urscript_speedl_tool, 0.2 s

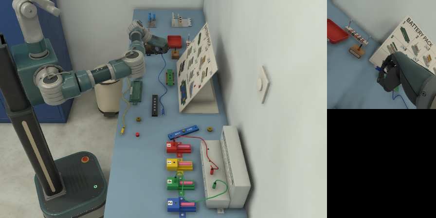R 1 947 1430, 19 98 2, 98 -19 11, 0, tips 18 38 105, 19 57 108, 7 45 63, -10 42 56, -22 42 51. Base. Camera 1040, 1 69 72, 100 -1 0

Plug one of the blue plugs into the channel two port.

speedl(in_tool([-0.121, 0.008, -0.196, -0.08, 0.00, 0.00]), a=5)
rq_move(255)
set_thumb([0.000, 0.000, 0.000])
set_index([0.000, 0.000, 0.000])
set_middle([0.000, 0.000, 0.000])
set_ring([0.000, 0.000, 0.000])
set_little([0.000, 0.000, 0.000])
set_base([0.000, 0.000, 0.00])
